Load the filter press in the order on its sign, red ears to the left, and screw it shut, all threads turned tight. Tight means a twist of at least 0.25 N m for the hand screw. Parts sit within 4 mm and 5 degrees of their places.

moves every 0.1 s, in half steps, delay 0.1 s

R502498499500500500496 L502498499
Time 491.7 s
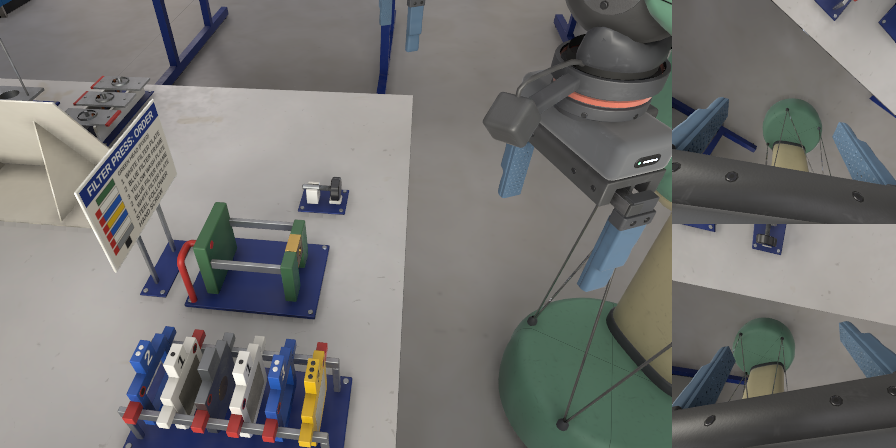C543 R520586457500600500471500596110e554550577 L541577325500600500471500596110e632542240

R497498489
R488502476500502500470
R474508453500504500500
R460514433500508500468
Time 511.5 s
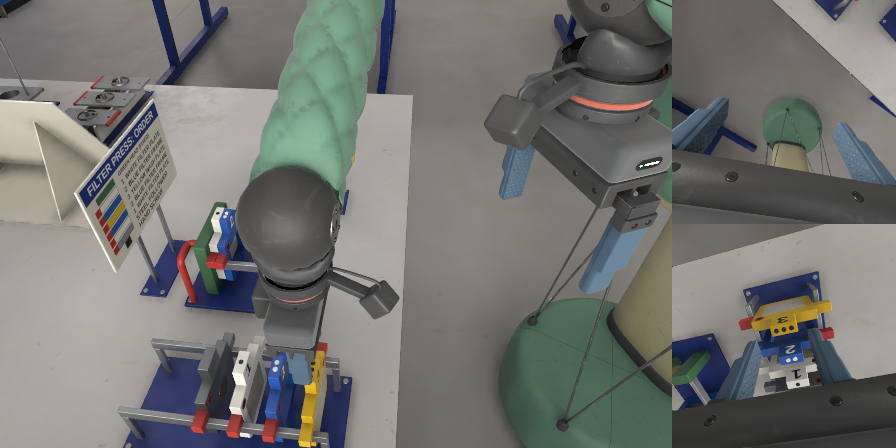C543 R485626324500600500486500401050e519536443 L541578325500600500471500596110e631541240

hold
hold
hold
hold
R501494504
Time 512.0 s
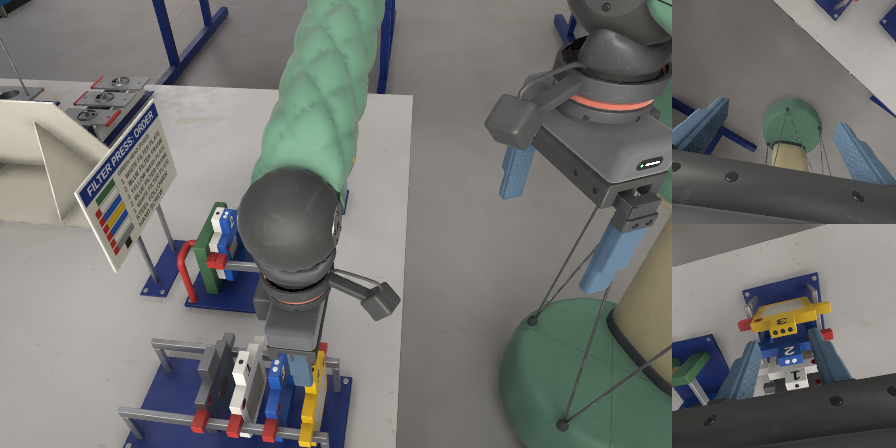C543 R485625324500600500486500401050e519536443 L541577325500600500471500596110e632541240

hold
hold
hold
R501512502
R501528502
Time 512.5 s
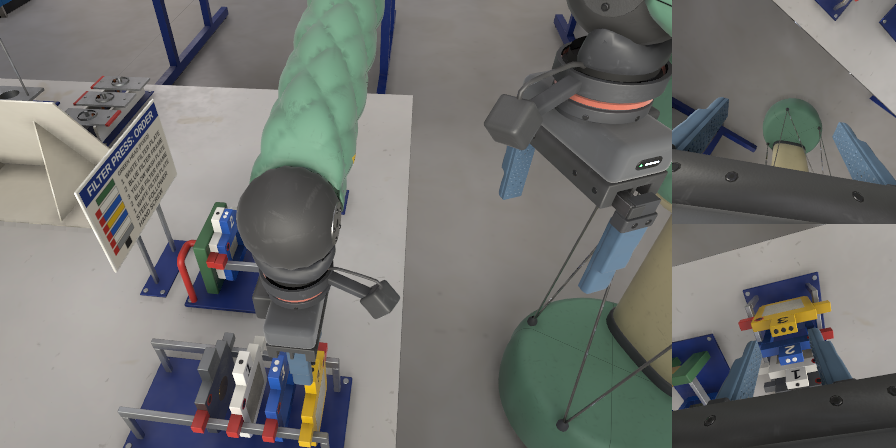C543 R485625325500600500486500401050e519536443 L541577325500600500471500596110e632541240

R501544502
R501548502e496538478
R503544503
R503528503499500502460
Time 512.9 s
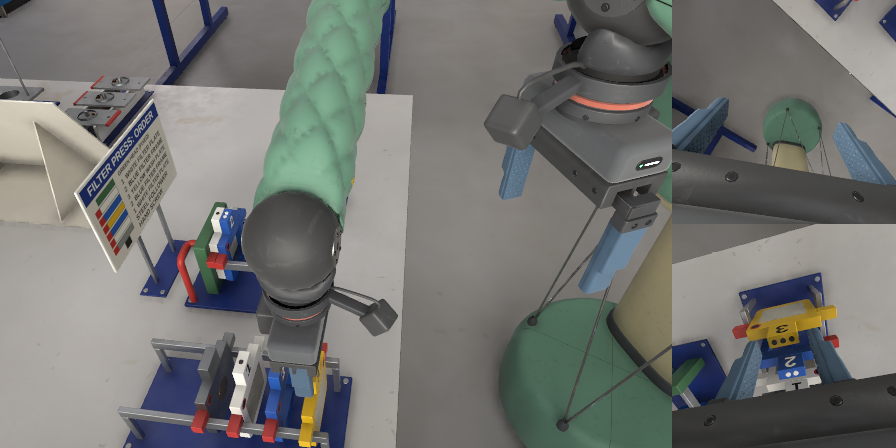C543 R485634325500600500486500401050e518540442 L541578325500600500471500596110e632541240

R503514503499500502460
R501502502500500500460
R501496502500500500460
R501496502500500500469
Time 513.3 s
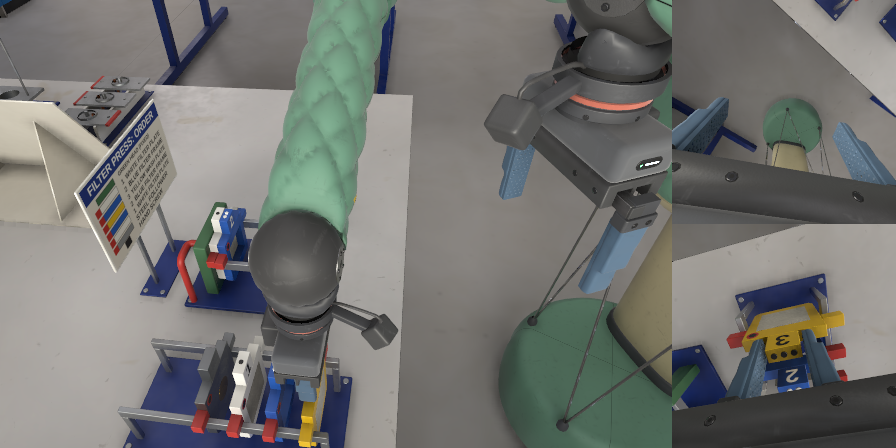C543 R485638325500600500486500401031e518541441 L541577325500600500471500596110e632541240

hold
R501492502
R501476502
R501454502
R501424502
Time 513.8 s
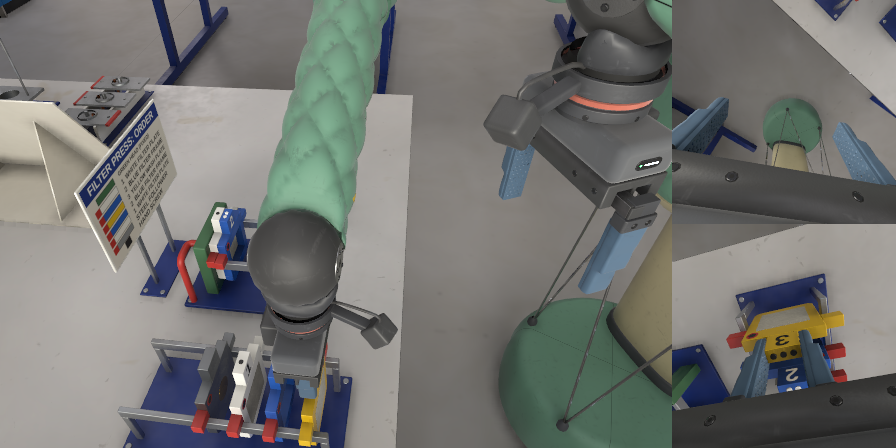C543 R485636325500600500486500401031e518539442 L541578325500600500471500596110e632541240

R501400502
R501386504
R498382506498496499500
R491392526500484500500
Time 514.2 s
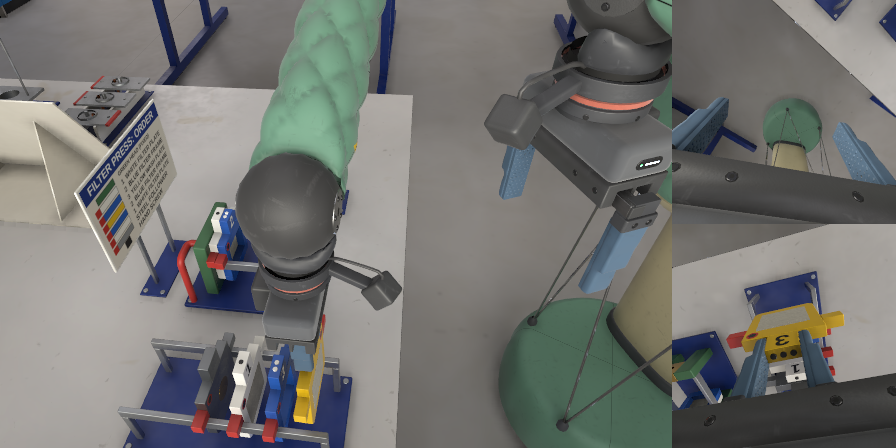C543 R485619325500600500486500401031e520532444 L541577325500600500471500596110e632541240

R482412551500464500500
R471444573500432500500e488502553
R467472582498404499500e477524560
R468492585500390500500e474538563
